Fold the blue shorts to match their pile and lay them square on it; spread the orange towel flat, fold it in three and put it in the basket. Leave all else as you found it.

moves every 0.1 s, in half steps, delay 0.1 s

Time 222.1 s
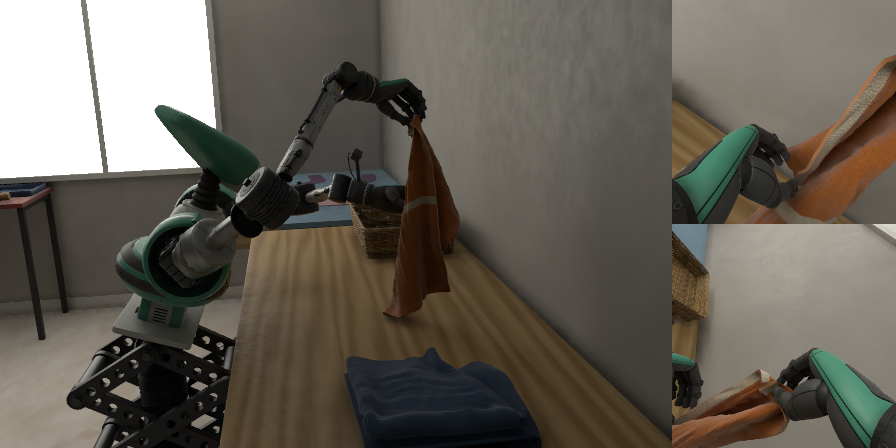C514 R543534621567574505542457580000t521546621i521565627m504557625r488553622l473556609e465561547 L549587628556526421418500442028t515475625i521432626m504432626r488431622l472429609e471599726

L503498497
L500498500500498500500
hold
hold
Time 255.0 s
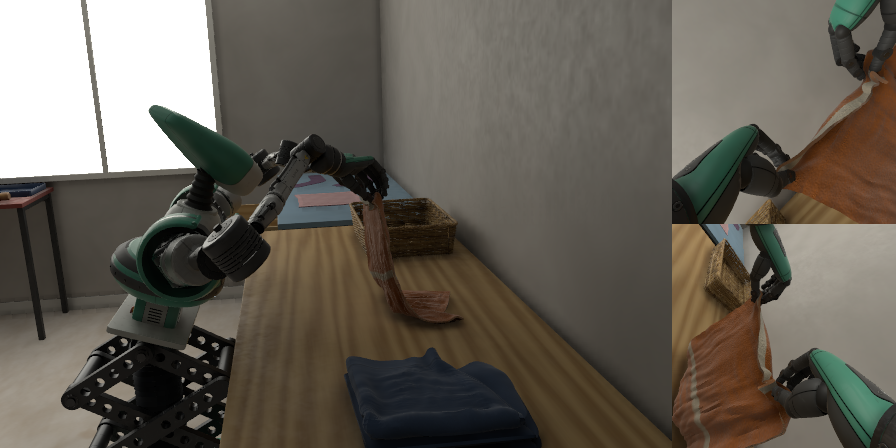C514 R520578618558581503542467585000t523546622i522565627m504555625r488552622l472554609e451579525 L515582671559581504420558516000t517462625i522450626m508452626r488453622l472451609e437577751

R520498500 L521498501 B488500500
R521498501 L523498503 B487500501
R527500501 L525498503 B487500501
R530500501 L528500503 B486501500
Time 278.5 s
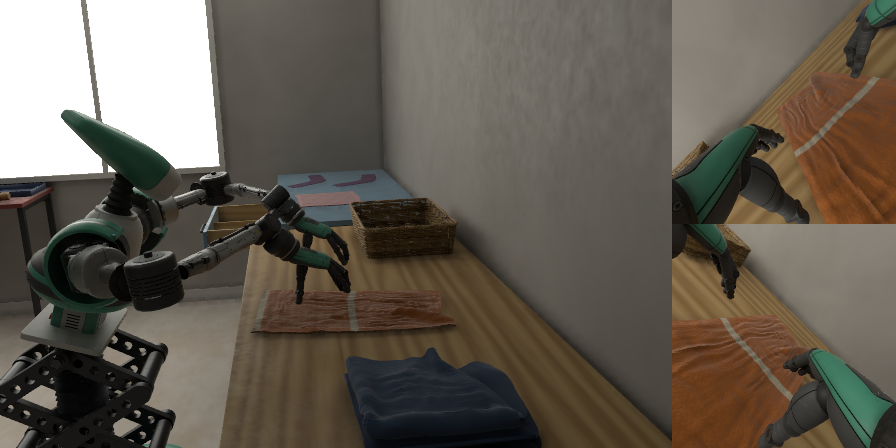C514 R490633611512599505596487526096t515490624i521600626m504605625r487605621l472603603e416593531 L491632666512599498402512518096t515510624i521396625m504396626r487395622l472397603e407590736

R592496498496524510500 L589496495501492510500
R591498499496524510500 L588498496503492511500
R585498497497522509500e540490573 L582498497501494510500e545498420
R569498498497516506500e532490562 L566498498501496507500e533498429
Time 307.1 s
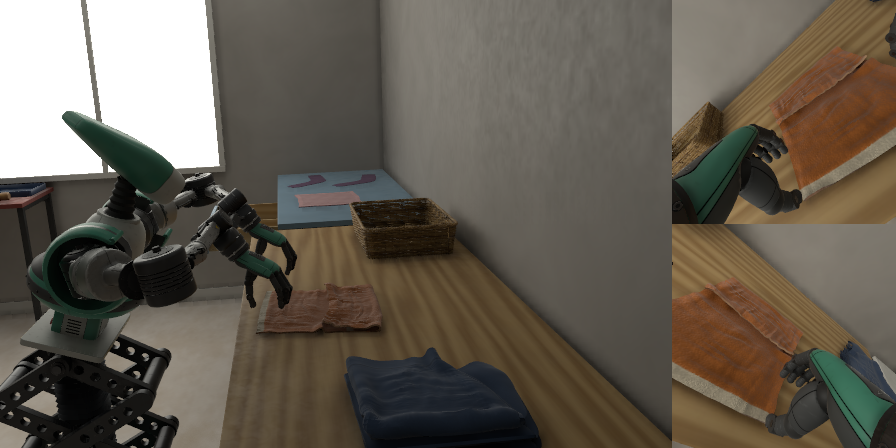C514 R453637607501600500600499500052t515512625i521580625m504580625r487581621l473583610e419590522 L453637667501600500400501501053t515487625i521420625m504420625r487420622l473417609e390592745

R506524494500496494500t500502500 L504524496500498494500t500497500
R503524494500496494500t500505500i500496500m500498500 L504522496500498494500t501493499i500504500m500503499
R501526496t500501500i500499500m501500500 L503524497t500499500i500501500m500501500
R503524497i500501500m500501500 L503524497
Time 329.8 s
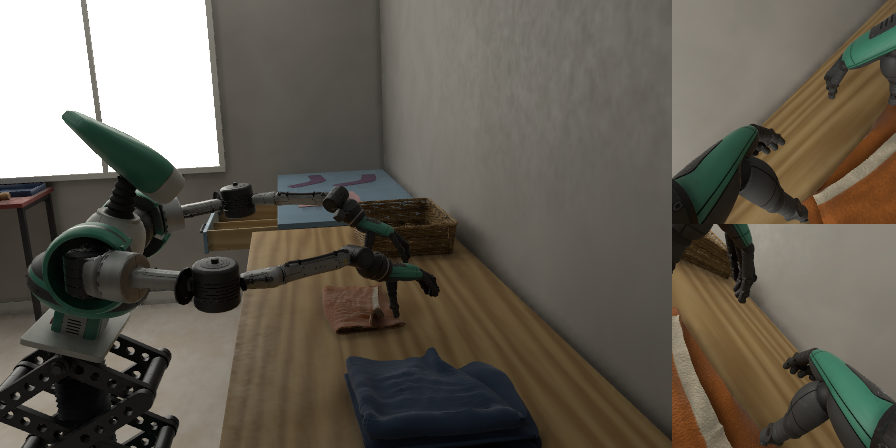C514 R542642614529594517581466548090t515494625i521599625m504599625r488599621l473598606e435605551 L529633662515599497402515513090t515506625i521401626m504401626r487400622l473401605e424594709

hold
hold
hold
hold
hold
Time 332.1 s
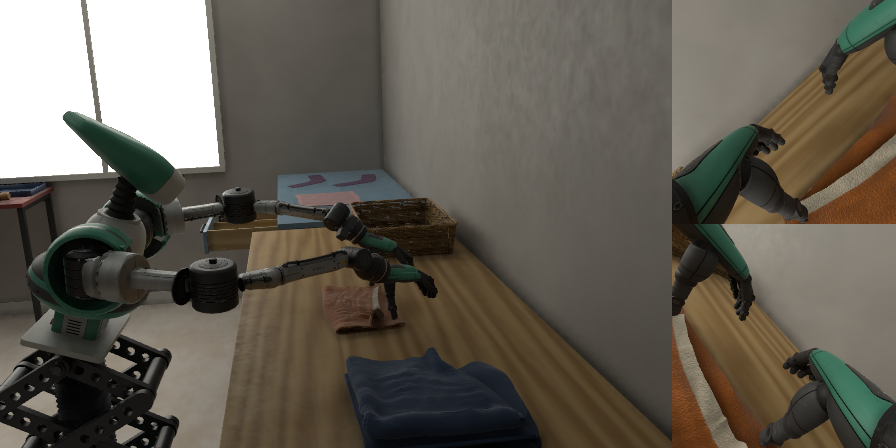C514 R540643613529594518581466548090t515494625i521599625m504599625r488599621l473598606e435605548 L532644658521598498403521511090t515506625i521401626m504401626r487400622l473401605e426599706

R499502501
hold
hold
hold
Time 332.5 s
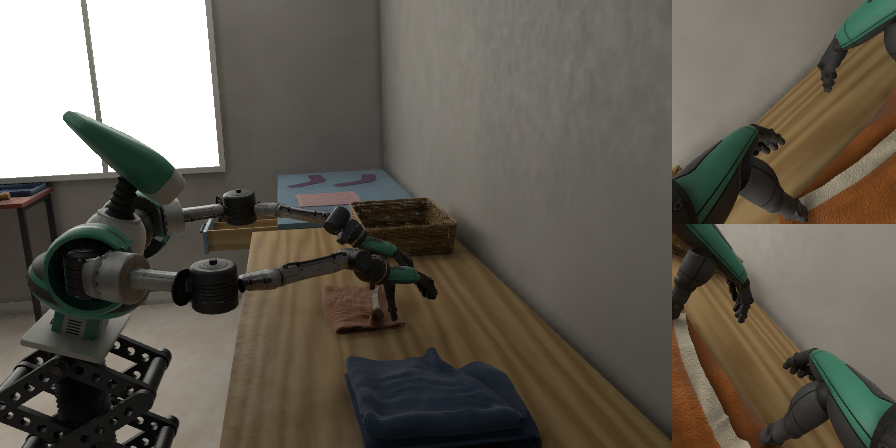C514 R540644613529594518581466548090t515494625i521599625m504599625r488599621l473598606e435605548 L532645658521598498403521511090t515506625i521401626m504401626r487400622l473401605e426599706

hold
R500500500 L500502500
R500502500
L500504500
R500502500
R501502501 L500502500
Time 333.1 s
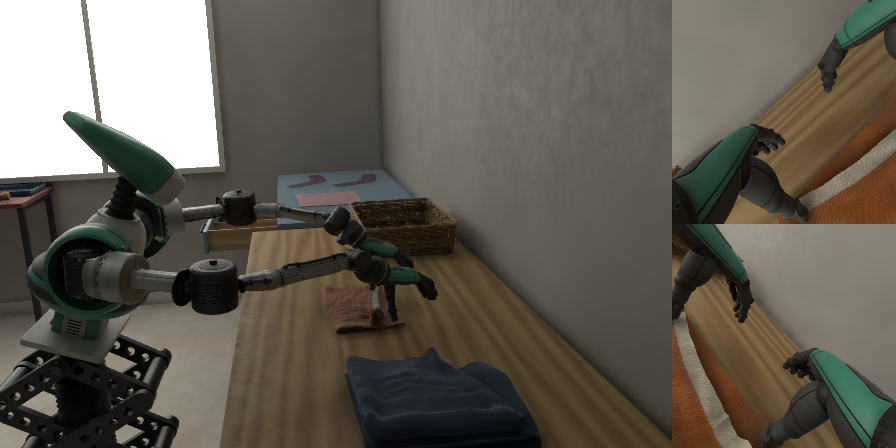C514 R540644613529594518581466548090t515494625i521599625m504599625r488599621l473598606e435605549 L532646658521598498403521511090t515506625i521401626m504401626r487400622l473401605e426599706

R501504501 L500502500
L500504500
R499504499
L500502500
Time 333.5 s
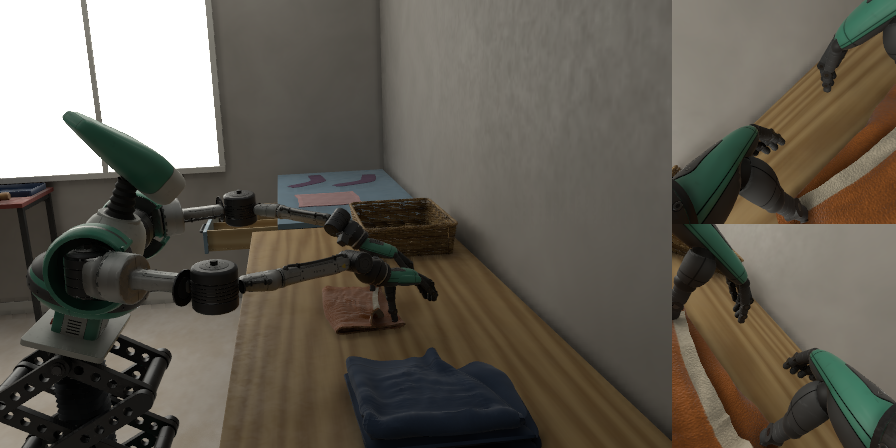C514 R540645614529594518581466548090t515494625i521599625m504599625r488599621l473598606e435606549 L532646658521598498403521511090t515506625i521401626m504401626r487400622l473401605e426600706

R499504496 L500502500
R497502492 L500504503
R497502489
R497504486 L500502506
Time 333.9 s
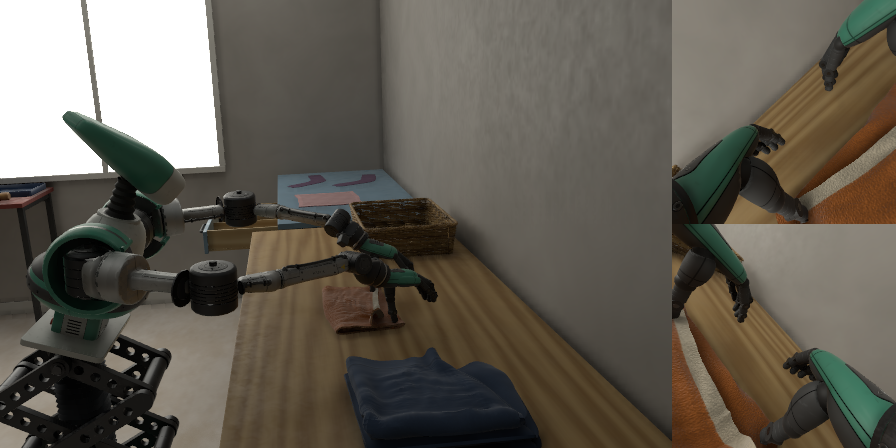C514 R540645612529594518581466548089t516495625i521599625m504599625r488599621l473598606e435606548 L532647658521598498403521511090t515506625i521401626m504401626r487400622l473401605e426600706

R496504484t499498499 L500502506t500499500
R496504484 L500502506t500499499
R496506484t498497499 L500502506t499499499
R497504486t498496499
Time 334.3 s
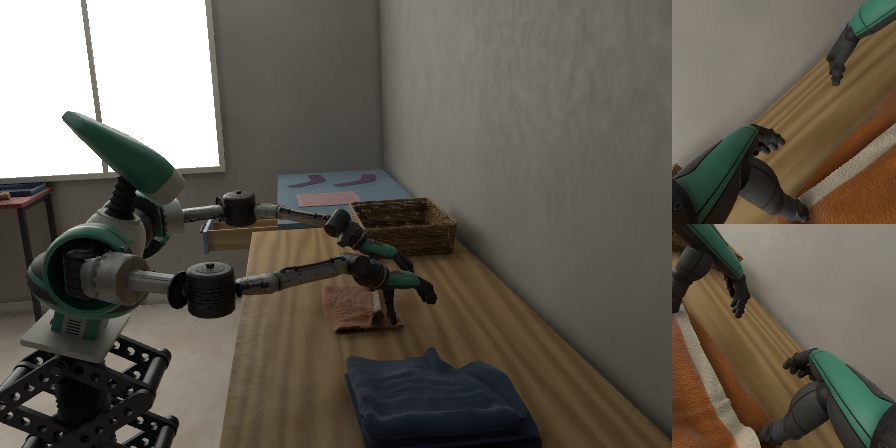C514 R539645609529594518581466548088t516496625i521599625m504599625r488599621l473598606e434606545 L532647659521598498403521511090t516505624i521401626m504401626r487400622l473401605e425600707

R498504487
R500506492t497496499 L501502501
Rt497496499 Lt498500500
R500506497t497495499
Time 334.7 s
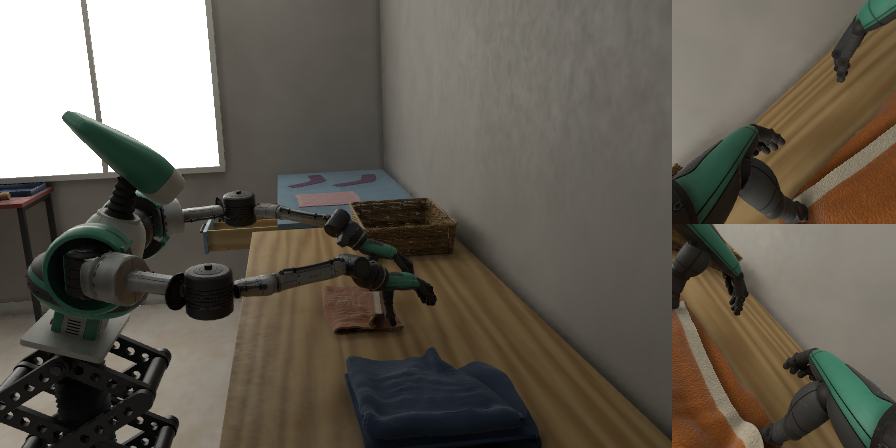C514 R538646608529594518581466548089t515495624i521599625m504599625r488599621l473598606e433606544 L532647660521598498403521511089t516505624i521401626m504401626r487400622l473401605e425600707

hold
Rt497495499 Lt498500501
hold
hold
hold
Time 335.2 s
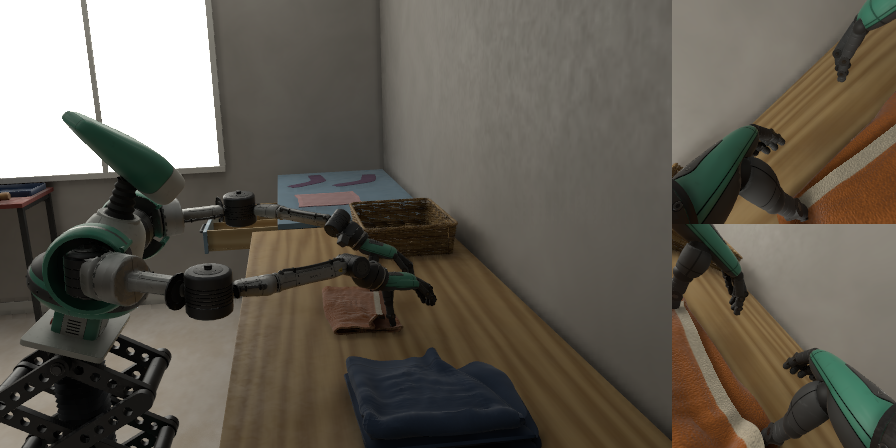C514 R538645608529594518581466548089t515495625i521599625m504599625r488599621l473598606e433606544 L532647660521598498403521511089t515505625i521401626m504401626r487400622l473401605e425600707

L501502501
Rt498495499 L500502503t498501499
L500502506
L500502508t498502499
Rt498495498 L501502510
L500502511t497502500
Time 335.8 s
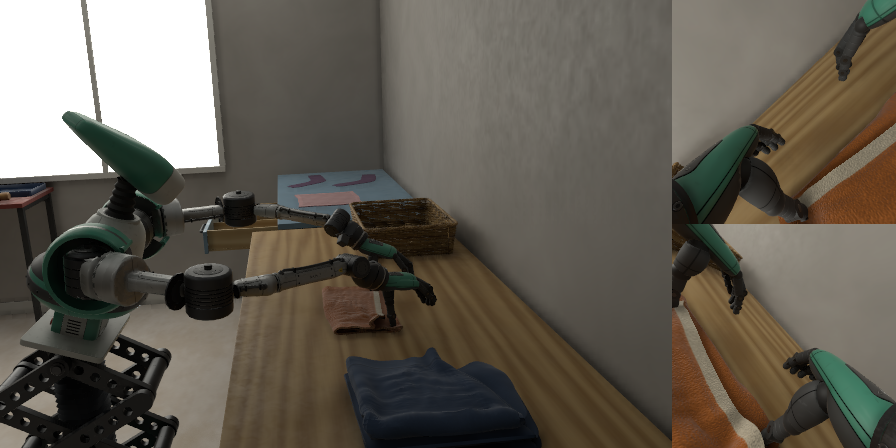C514 R538645608529594518581466548090t515495625i521599625m504599625r488599621l473598606e433606544 L532647661521598498403521510089t516505624i521401626m504401626r487400622l473401605e425600708

L502502513
L500502514
L500502514
L500502511t497500499
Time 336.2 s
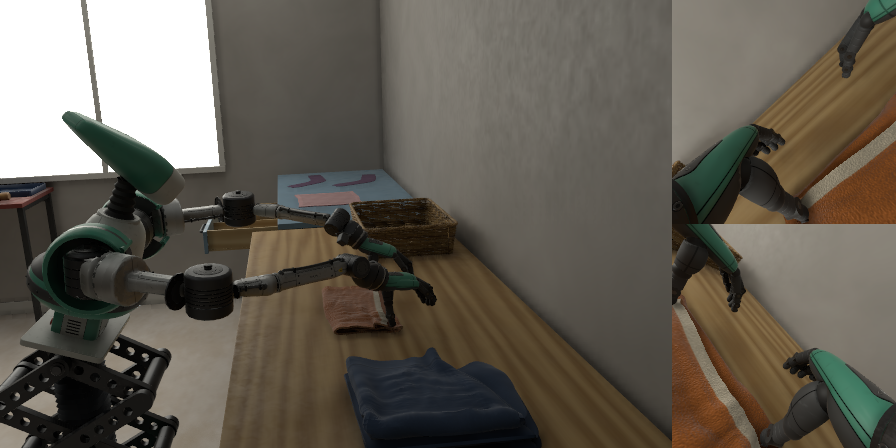C514 R538645608529594518581466548090t515494624i521599625m504599625r488599621l473598606e433606544 L532647663521598498403521510090t516506625i521401626m504401626r487400622l473401605e424601709

L501502510
L501502507
hold
L501500501
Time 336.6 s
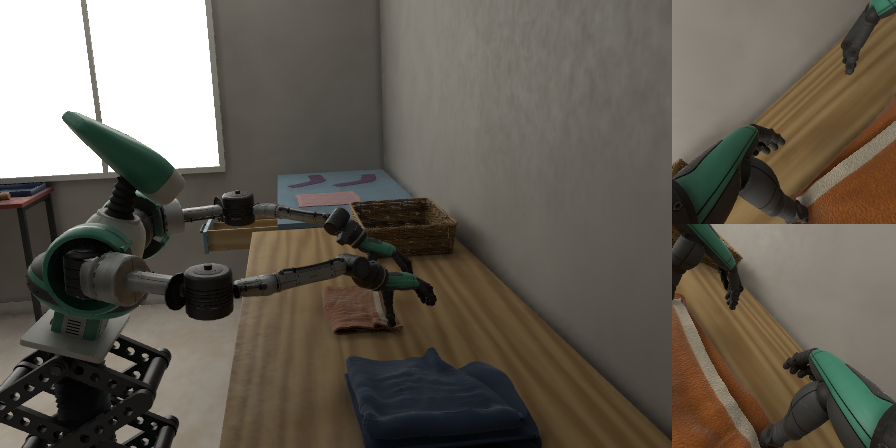C514 R538645608529594518581466548090t515494624i521599625m504599625r488599621l473598606e433606544 L532647665521598498403521510091t515506624i521401626m504401626r487400622l473401605e424601710

Lt497499500
hold
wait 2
R504498499 L500492500t499499500
R510490499 L500482500
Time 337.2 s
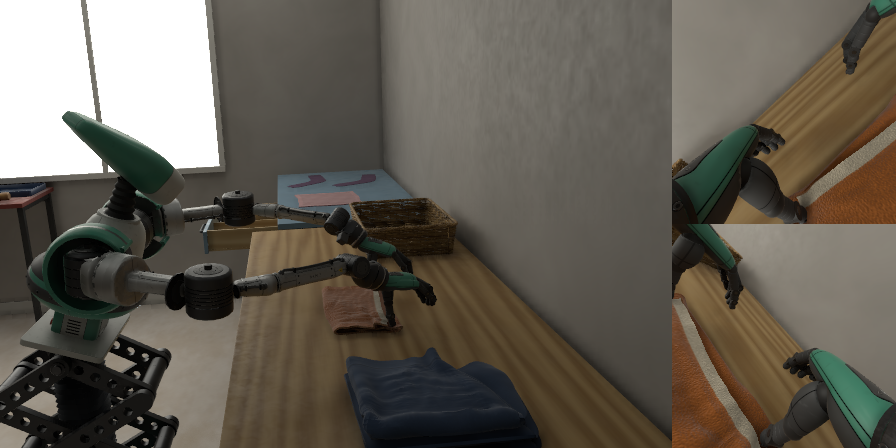C514 R538645608529594517581466548090t515494624i521599625m504599625r488599621l473598606e433606544 L532647665521598498403521511090t513506624i521401626m504401626r487400622l473401605e424601710

R514474500 L500472500t500499500
R513460501t500504501i500497500m500498500r500497500l500497501 L499464499t501496501i500502500m500502500r500501500l500503501
R508454500500502500500t501509501i500495500m500495500r500495500l500495502 L496462499500498500500t502494501i500504500m500504500r500504500l500505502
R504458501499508504500i500495500r500494500 L493464499500496503500i500504500m500504500
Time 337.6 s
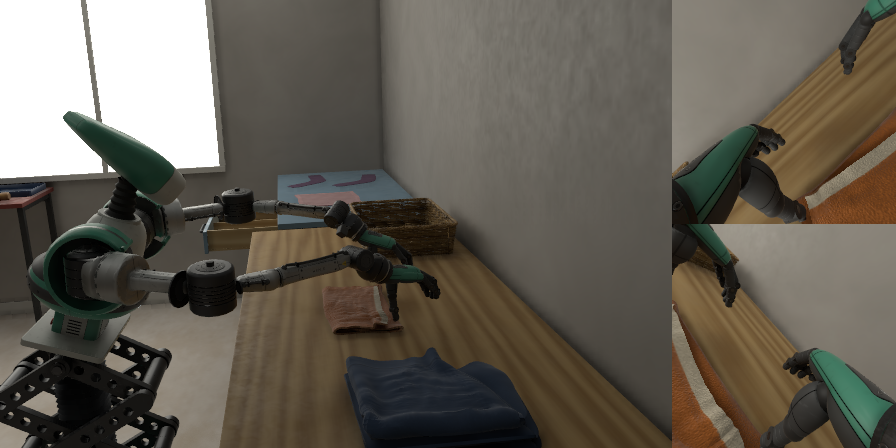C514 R541639608529594517581466548087t514495624i521596626m504597625r488596621l473593608e434604547 L532640665521598498403521510084t514502625i521403626m504403626r487402622l473407608e424598711

R497466500496516510500t501506500i500496500m500495500r500495500 L490468499500494506500i500504500m500504500r500504500l499500500
R489472500494524514500i500499500m500499500 L486470497500492508500t501500500i500501500m501500500r500504500
R479478499494528517500t501514501i500493501m500496500r500499500e497460506 L480474494501490510500t501493501i500503501m500502500
R472480497494530517500t500504500i500499500m500499500 L474474492501490510500t500500499i500501500r500501500
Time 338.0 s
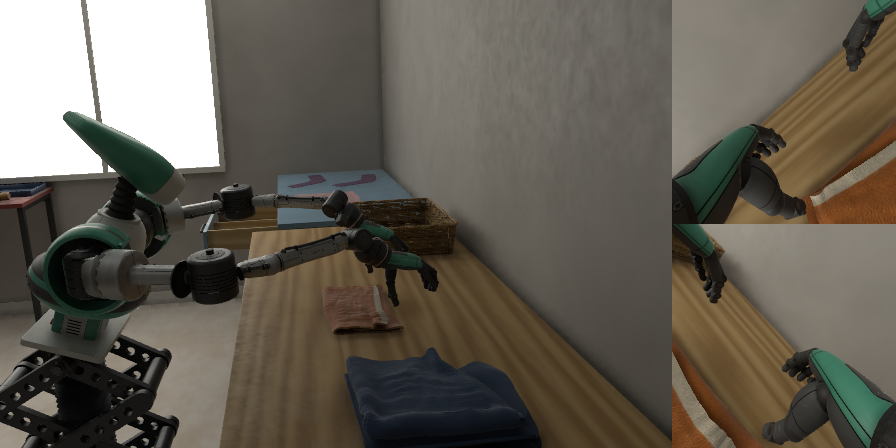C514 R540634608523597512589474538077t515501624i521593626m504593625r488592621l473590609e435600548 L529635665517599499402517506079t515500625i521406626m504406626r487407622l473409609e424596710

R462484496494530517500t500513500i500494500m500496500 L467478490500490508500t500497500i500502500m500501500r500501500
R452490495494530517500t500494500i500502500m500499500 L463484492499490510500t500484500i500509500m500505500
R449492492496528516500t500493500i500502500m500500499 L463486492501490510500t500501500i500498500m500500499e493478507
R450492493494524514500m500501500 L465490493501490510500t500491500i500503500m500504500
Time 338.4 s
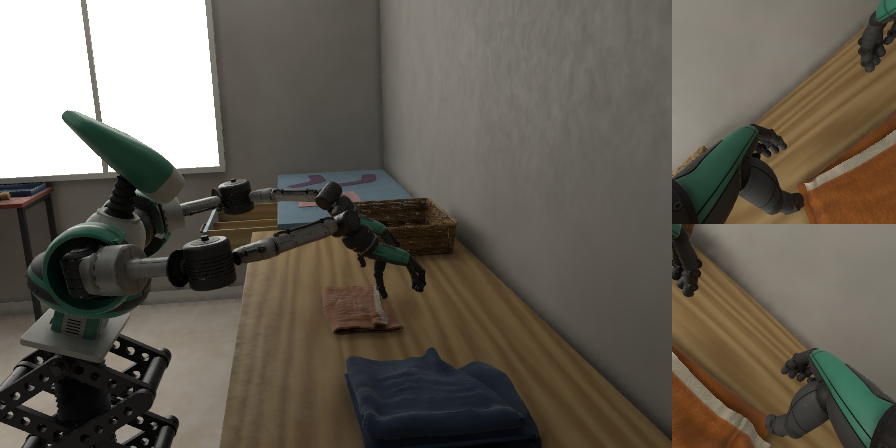C514 R529631606512599504598487517070t515505625i521590626m504590625r488592621l473590609e433592547 L522631663509600500400509498063t515489625i521412626m504409625r487408622l473409608e423591711

R456496493496518513500 L470492493501492507500t500509499i500497499m500499500
R466496497497514509500 L477496495500496506500
R482498499 L487498496500498503500
hold
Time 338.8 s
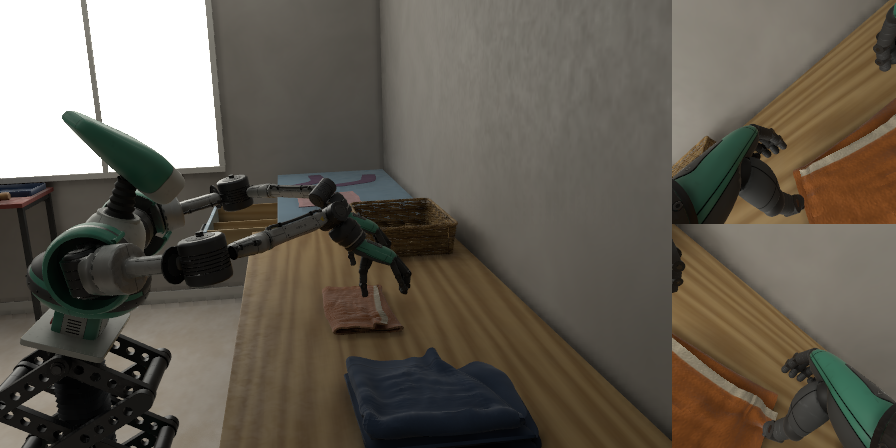C514 R522630605506600501600494507074t515502625i521591626m504591625r488592621l473590609e432590545 L517630661506600501400506494073t515497625i521409625m504409625r487408622l473409608e422589712

Li500499500
R500500500
L499500501
hold
hold
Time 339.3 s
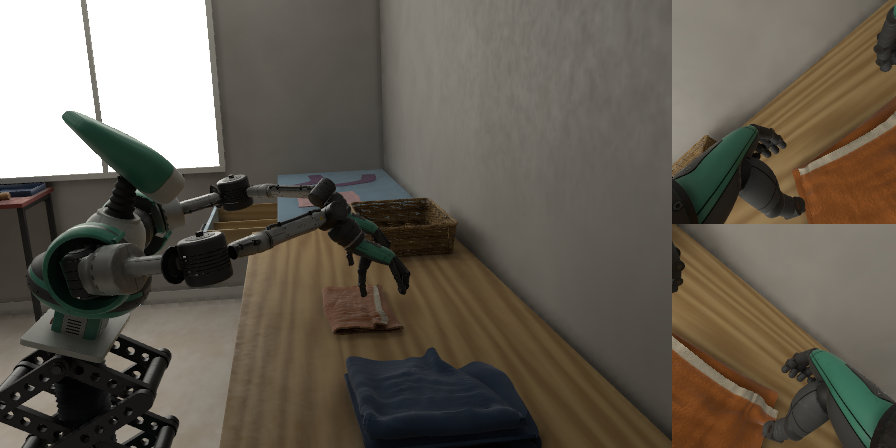C514 R522630605506600501600494507074t515502625i521591626m504591625r488592621l473590609e433590545 L517630662506600501400506494074t515498624i521409625m504409625r487408622l473409608e422589712

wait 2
R493500499500500503500t500499500i500501500m500501500r500501500l499504499 L500500500499500501500t500501500i500499500m500499500r500499500l499497499
R486500497499500504500 L500500500499500504500
R480502494499500507500 L500502497500500506500
R474502492500498508500e494494486 L500502497500498508500
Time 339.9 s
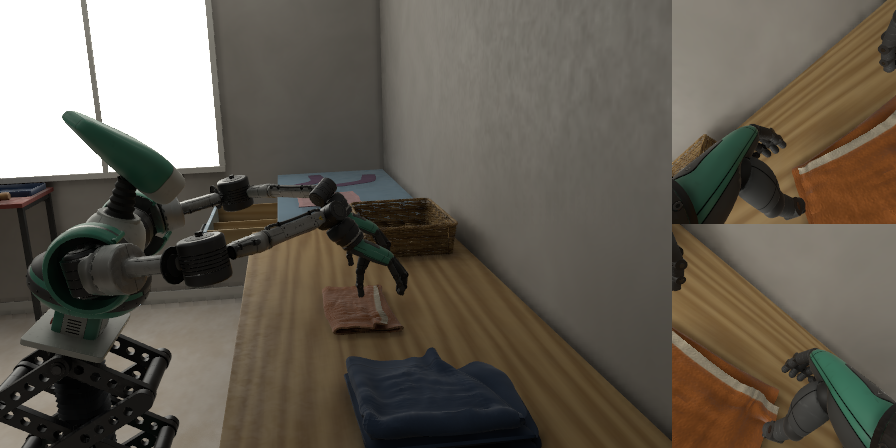C514 R520631604503600500600497507076t515501625i521592626m504592625r488593621l472594607e432589544 L517630661503600500400503493076t515498624i521408625m504408625r487407622l472406607e422589711

R472504492499498510500e491490486 L501504499499498510500
R470506490499498510500 L500504500499498510500
R469506492500498511500 L500502500499498510500
R470510490499498513500 L499508499500498511500
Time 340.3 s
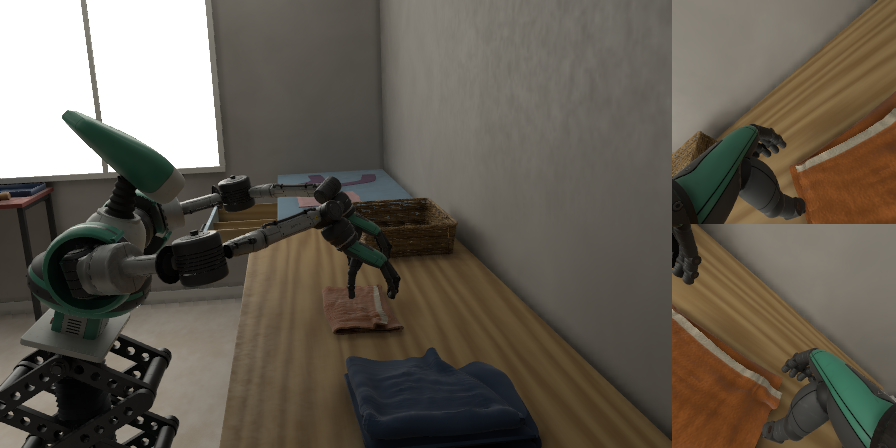C514 R514632603496600500600504508076t515501625i521592626m504592625r488593621l472594607e430588540 L517631661496600499400496492076t515498624i521408625m504408625r487407622l472406607e424589708

R472510492499498513500 L501508499499498510500
R473512493500498511500 L501508499499498510500
R473512493500498511500 L501506499499498510500
R473512493499500510500 L500506497500500508500
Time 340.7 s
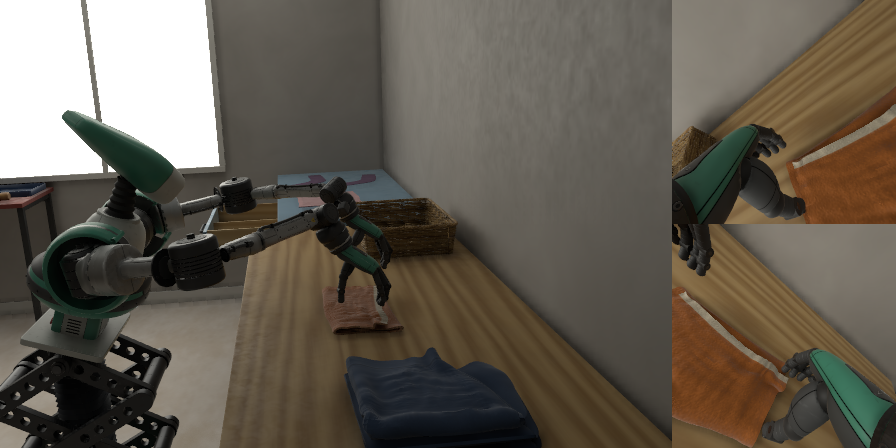C514 R508634601489599499599511510076t515501625i521592626m504592625r488593621l472594607e430589539 L517633661489599498401489491076t515498624i521408625m504408625r487407622l472406607e425590705

R472516495 L500508500
R472520495 L500508500
R473522493 L499508499
R477524495 L499508499
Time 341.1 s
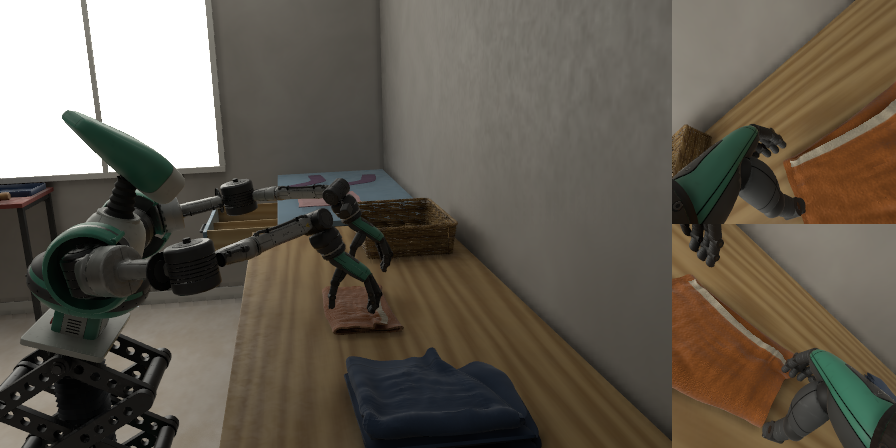C514 R503638600486599499599514509076t515501625i521592626m504592625r488593621l472594607e428590535 L517634661486599498401486491076t515498624i521408625m504408625r487407622l472406607e426591703

R484528496 L499510499
R494532500 L499510499
R503528500 L499512499
R510518501 L500510500
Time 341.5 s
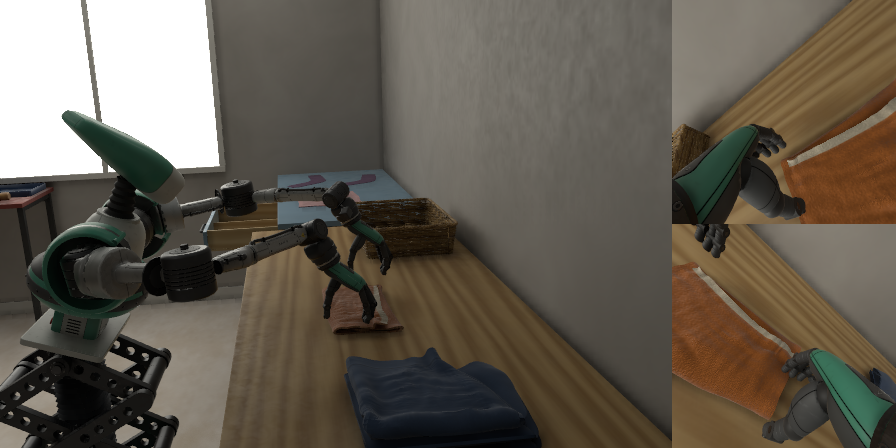C514 R501645599486599499599514509076t515501625i521592626m504592625r488593621l472594607e427593533 L517637660487599498401487491076t515498624i521408625m504408625r487407622l472406607e426592703

R520508503e509498514 L500510500
R530502504e511498520 L500508497
R537500505e514500525 L500508497
R537498505e514502528 L499506499
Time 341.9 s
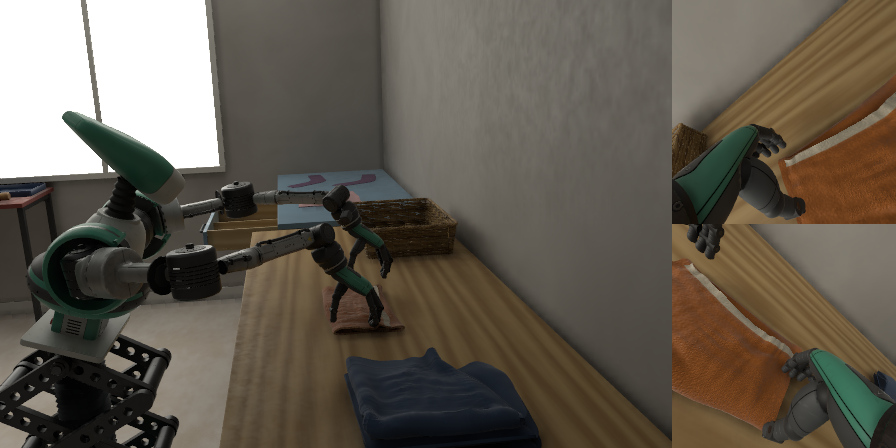C514 R506646600485599499598515509076t515501625i521592626m504592625r488593621l472594607e430593537 L517639660487599499401486491076t515498624i521408625m504408625r487407622l472406607e426593703

R534498505e514502528 L499506499
R531498508e513500530 L499508499
R531502508 L499512499
R533496510 L501506499
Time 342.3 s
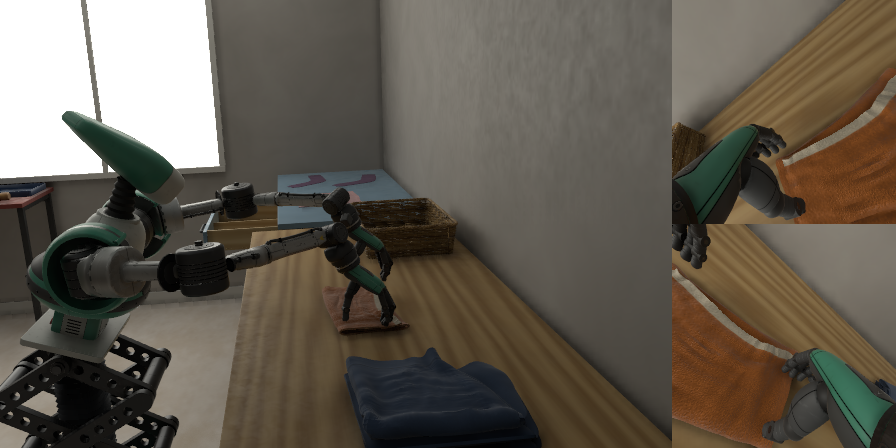C514 R512646601485599499598515509076t515501625i521592626m504592625r488593621l472594607e432594541 L517641660487599499401486491076t515498624i521408625m504408625r487407622l472406607e426594703

R530498512 L499510499
R530496512 L499508499
R527496513 L499506499
R524494510 L499504499
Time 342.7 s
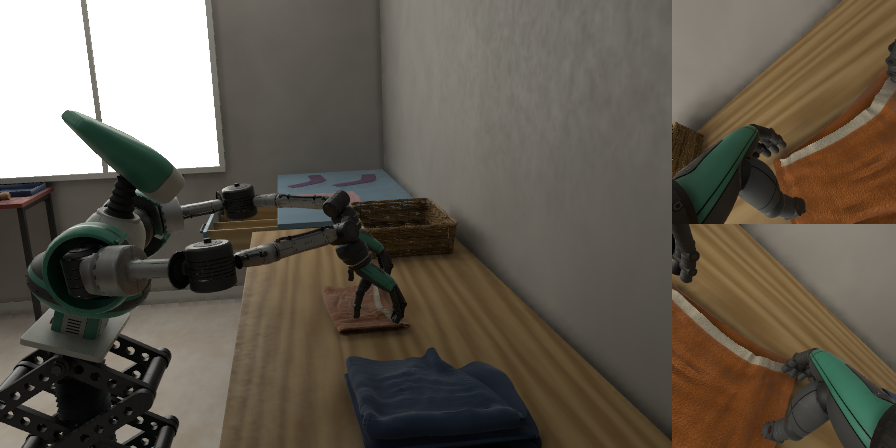C514 R519645603485599499598515509076t515501625i521592626m504592625r488593621l472594607e434594548 L517642660487599498401486491076t515498624i521408625m504408625r487407622l472406607e426594703

R517494508 L499504499
R513494507
hold
hold
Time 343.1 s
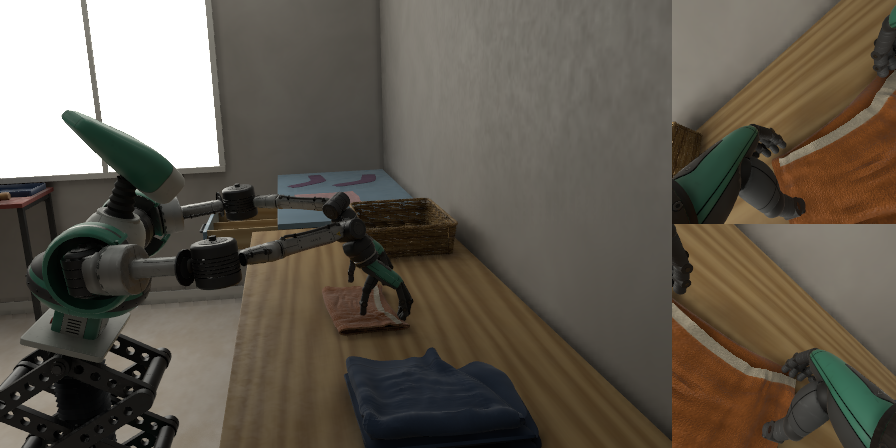C514 R522644605486599499599514509076t515501625i521592626m504592625r488593621l472594607e436595554 L516643659487599498401486491076t515498624i521408625m504408625r487407622l472406607e426595703

hold
R503500500501498499500 L500500500
R507500501500496497500 L500500500500500497500
R513500501499494496500 L500502500
R517498503500494494500 L500504503500502494500
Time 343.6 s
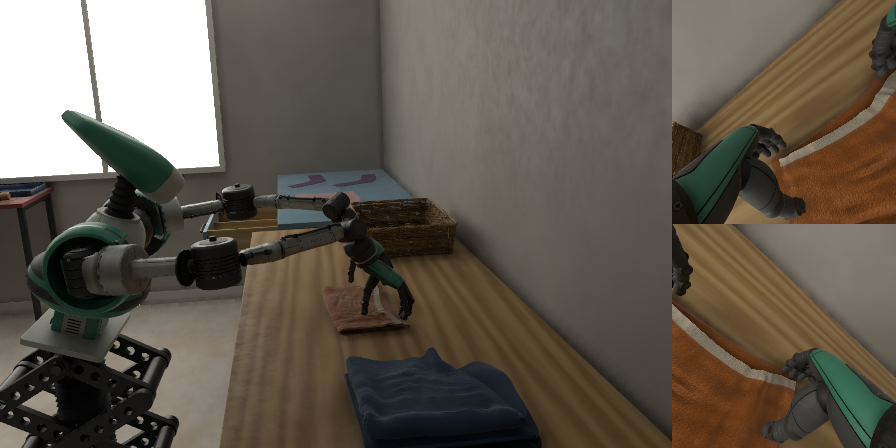C514 R523645605487599499598514511076t515501625i521592626m504592625r488593621l472594607e436595554 L517643659487599499401487491076t515498624i521408625m504408625r487407622l472406607e426595704

R517500503501494493500 L500506503501502493500
R514502503501492493500 L499506501501504493500
R507504501501494493500 L500508500
R501506501501496496500 L500510500500502497500
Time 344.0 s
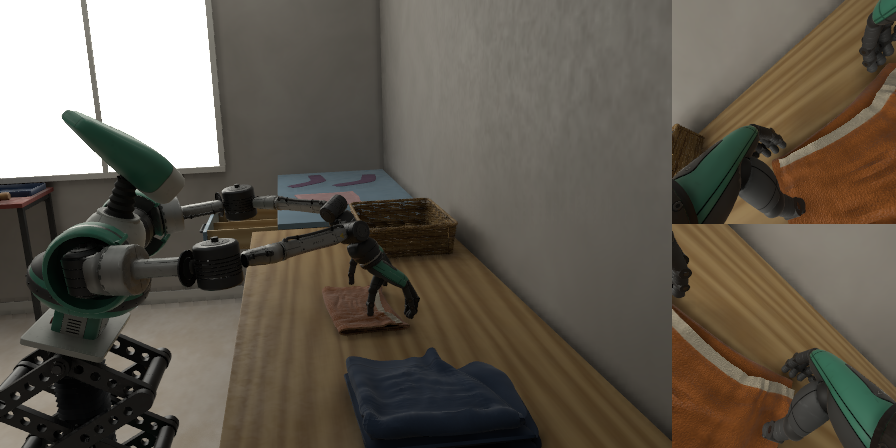C514 R527645606491600498598509516076t515501625i521592626m504592625r488593621l472594607e436596556 L517645660491600499401491492076t515498624i521408625m504408625r487407622l472406607e425595706

R500510500 L500514500
R500512500 L500516500
R500516500 L500518500
R500516500 L500516500
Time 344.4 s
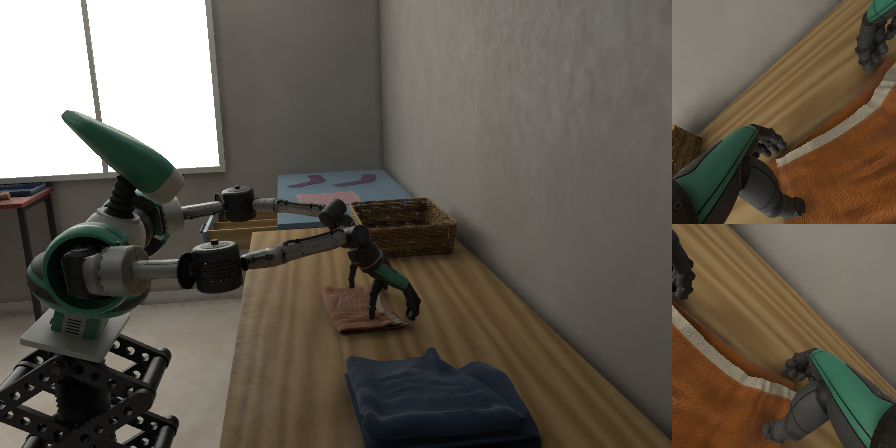C514 R527647606493600499598507517076t515501625i521592626m504592625r488593621l472594607e436598555 L517648660493600500401493493076t515498624i521408625m504408625r487407622l472406607e425597706

R499512499 L497512500
R499508499 L497510500e500496503
R497506500e500498497
Rt500503500m500499500r500496500l500498501
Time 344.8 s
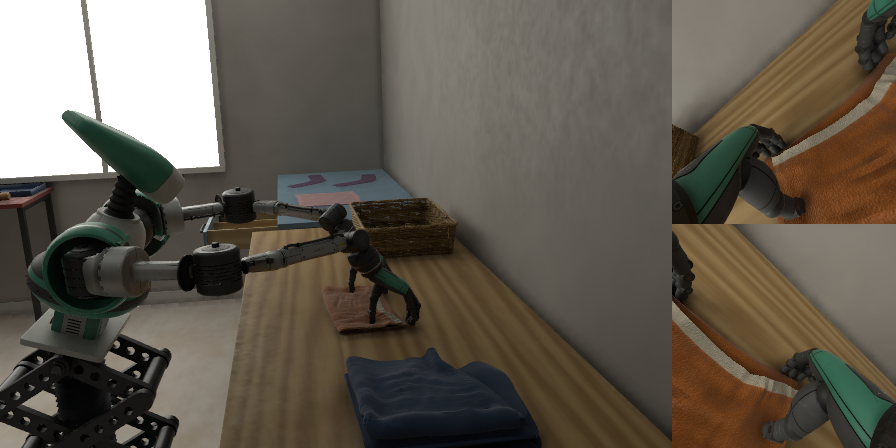C514 R527649606493600499598507517076t515501625i521592626m504592625r488593621l472594607e436598554 L517650660493600499401493493076t515498624i521408625m504408625r487407622l472406607e425597707

R500498500t500508500i500497500m500497500r500495500l500495502
Rt501513500i500494500m500496499
Rt500511500m500496500r500497500l500496501
Rt500506500m500496500r500495500l500496500
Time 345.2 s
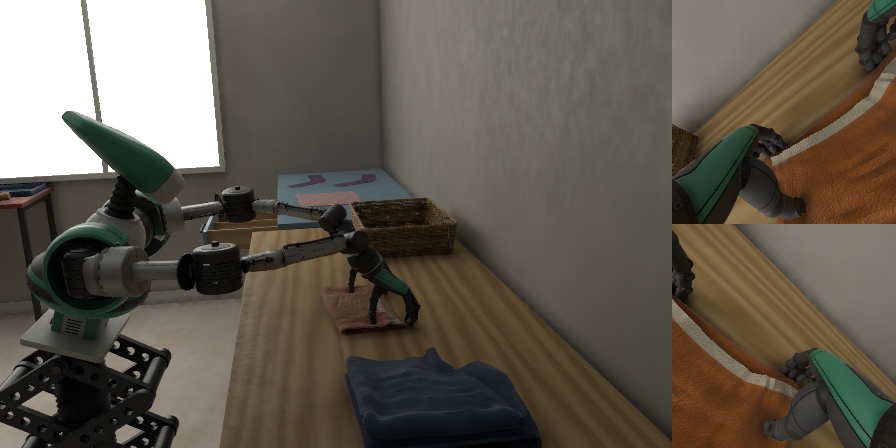C514 R527650606493600499598507517064t515509625i521588626m504589625r488588621l472590609e436598554 L517651660492600499401492493076t515498624i521408625m504408625r487407622l472406607e425597707

Ri500497500m500496500r500494500l500495500
Rt500501500r500495500l500496500
Rm500497500r500496500l500497500
Rl500497500 Lt500501500
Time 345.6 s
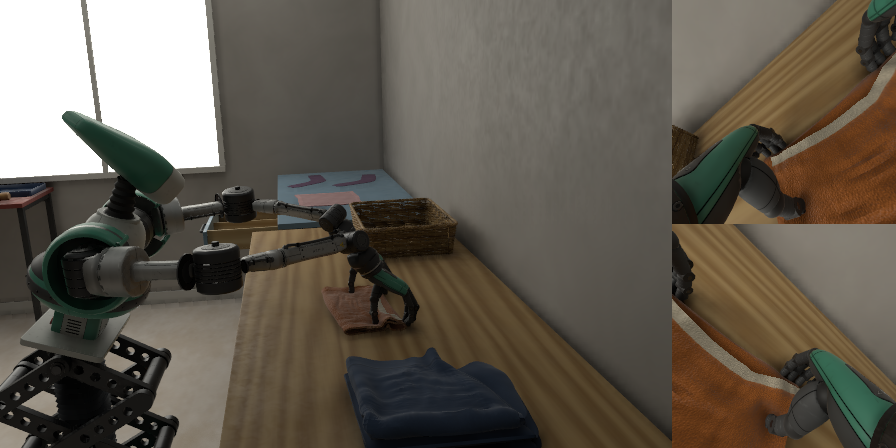C514 R527650606493600499598507517059t515510625i521584626m504584625r488581621l472583609e436598555 L517651660492600499401492493076t515499624i521408625m504408625r487407622l472406607e425597707

Rr500498500
Rt500501500
R500502500r500498500l500499500
R500504500 L500504500
R500506500 L500506500
R500506500t500500499 L500506500
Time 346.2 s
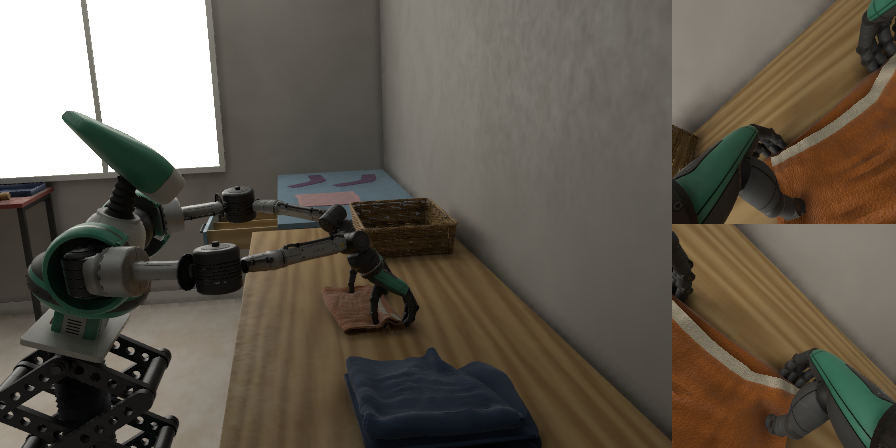C514 R527650606493600499598507517058t515510625i521584626m504583625r488578621l472580609e436598555 L517651660492600499401492493076t515499624i521408625m504408625r487407622l472406607e425597707

R500506500 L500506500
R500508500m500499500
Rl500499500 L500508500
R500508500t500501501r500499500
Ri500499500
L500510500
R500510500 Lt500496500i500505500m500505500r500503500l500504501
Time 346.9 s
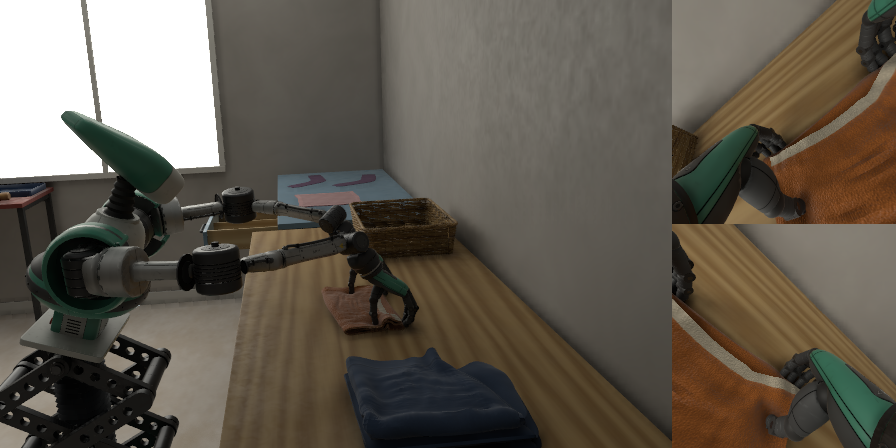C514 R527650606493600499598507517057t515510624i521584626m504582625r488577621l472580609e436598555 L517651660493600499400493493076t515499624i521408625m504408625r487407622l472406607e425597706

Rt500499500i500501500m500501500r500503500l500503500 Lt500495500r500504500
Rt500497500i500502500m500503500r500507500l500507500 Li500505500m500505500l500504501
Ri500503500m500504500r500509500l500508500 Li500502500m500501500r500505500l500503501
Rt500496500 Lt501482500i500509500m500504500r500507500l500505501
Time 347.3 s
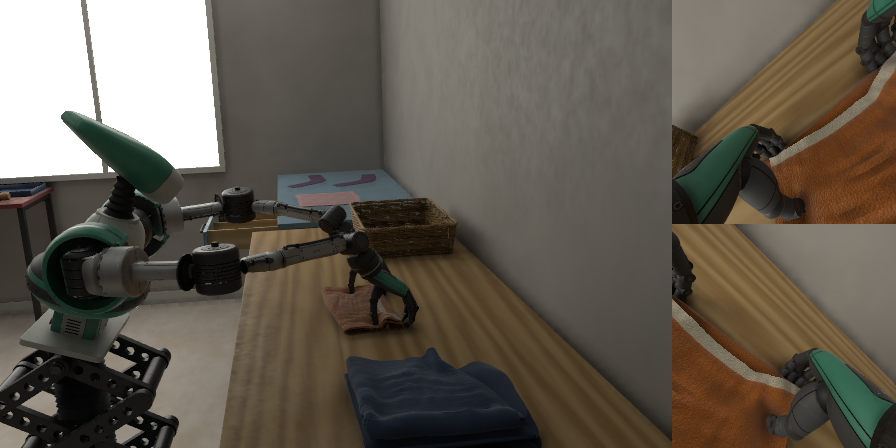C514 R527650606493600499598507517059t515510624i521585626m504585625r488584622l472587609e436598555 L517651660493600499400493493072t515498624i521412625m504412625r487412622l472411609e425597706

Lt502468498i499516500m500508500
Rt501496500i500502499l501501500 Lt502464495i499518498m500510499r500504500l500504500
Rt501496500 Lt502474495i500513498m500510499r500507500l500507500
Rt501501500i500497500m500496500r500496500l500496500 Lt501488497r500507500l500507500
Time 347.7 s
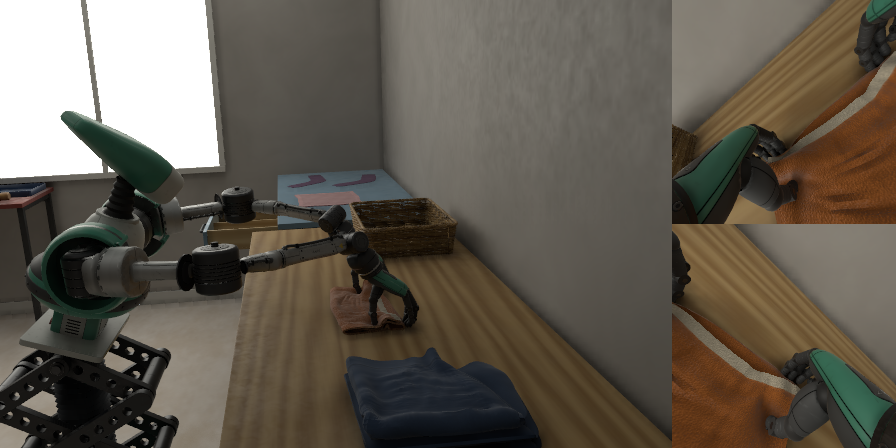C514 R527650606493600499598507517062t515509624i521587625m504586625r488587621l473589609e436598555 L516651659492600499401492493028t515469622i520429624m504422624r487419622l472418609e425598706

Rt501510500i500495500m500498500r500494500l500493500 Lt500503501i500498501m500501501r500503500l500502500
R500510500t501523498i500489500m500495500 Lt500515503i500491501m500495501r500496500l500496500
Rt502532495i500485499m500493499r500496500l500497500 Lt499520503i500488501m500493501r500494500l500494500
Rt502526495m500492499r500496500l500497500 Lt499522503
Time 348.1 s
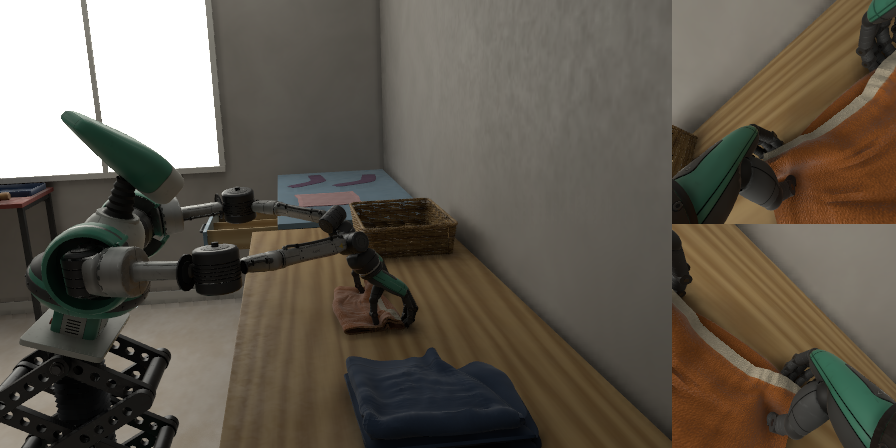C514 R526650606492600499598508517047t515518624i521578625m504582625r488581621l473582609e436598555 L517651660493600499400493493035t516473622i521424625m504421625r487420622l472418610e425598706

R504512499t501512497i500493499m500493499r500492500l500492500 Lt500519501
Rt500501501i500497500m500494500r500491500l500491500 Lt500515500
Rt500497502i500499500m500497500r500493500 Lt501512500
Rt500497501 Lt500498500i500504500m500504500r500504500l500503500
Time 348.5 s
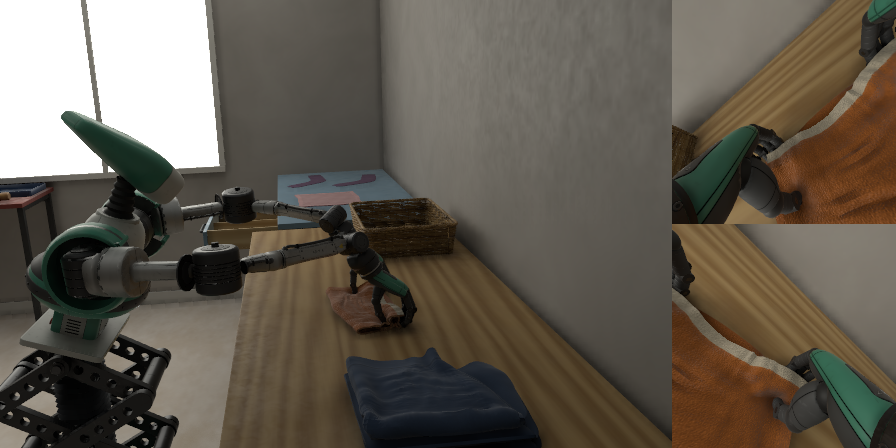C514 R527650606493600499598507517025t516532622i521571625m504574624r488572622l472573609e436598555 L517651660492600499401492493059t515492624i521418625m504417625r487417622l472415609e425597706

Rt500493502i500502501m500501501r500502500l500502500 Lt501486500i500506500m500503500r500506500l500506500
Rt499487502i500506501m500504501r500506500l500507500 L499510501t502471497i500512499m500506499
Rt499484502i500507500m500504500r500508500l500508500 Lt503460491i500516497m500508498
Rt499484502m500503500 Li500514497m500509498r500504500l500504500
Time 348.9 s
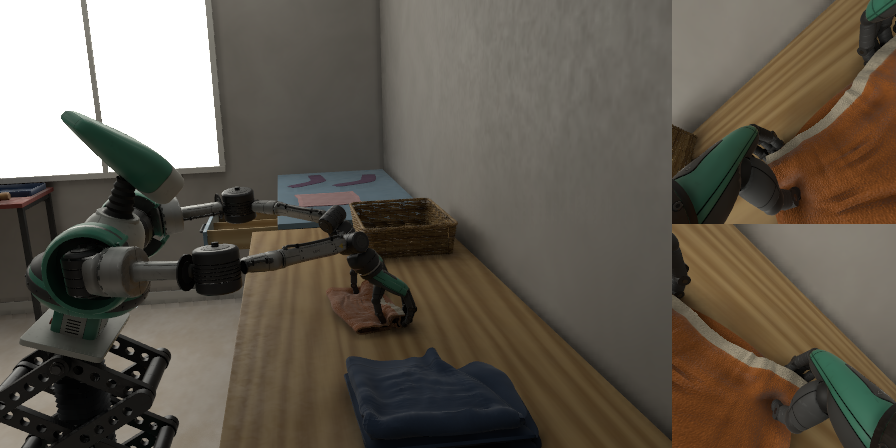C514 R527650606493600499598507517036t515525623i521576625m504577625r488576622l472579610e436598555 L516651660492600499401492493030t515472622i521430624m504424624r487423622l472421609e425597707

Rt500485502i500502500 Lt501485496i500508499m500508499r500508500l500507500
Rt500487501 Lt500500501i500504500m500505500r500509499l500508500
Rt500488501 Lt499504503i500502501l500506500
Rt500500501i500496500m500496500r500496500l500497500 L501510501t499504502m500503500
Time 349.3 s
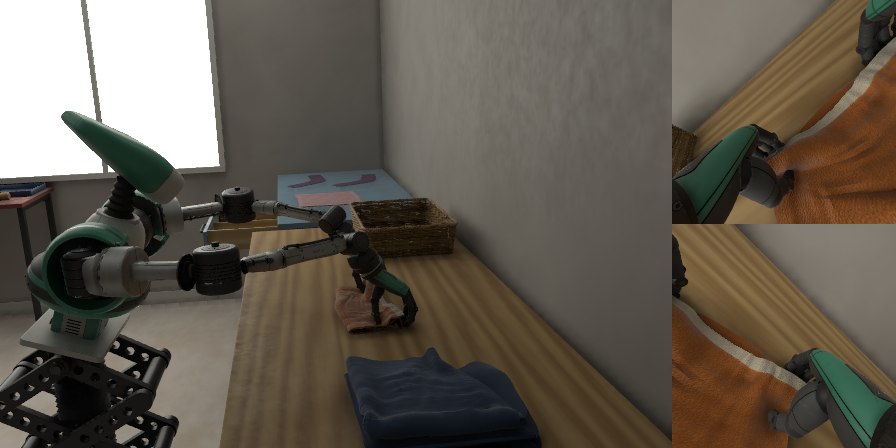C514 R527650606493600499598507517048t515516624i521578625m504578625r488579622l472580609e436598555 L517652660493600499401493493019t516464620i521432624m504428624r487431622l472429609e425598707

Rt501511499i500495499m500497499r500494500l500494500 Lt499508503i499500500m500501500r500499500l500499500
Rt502525495i500489498m500495498 Lt499513503i500496500m500498501r500495500l500494500
Rt503536490i500484497m500492498r500496500 Lt499515503i500495500m500497500r500494500l500493500
R503510500t503529492r500497500l500497500 Lt499516503i500496500
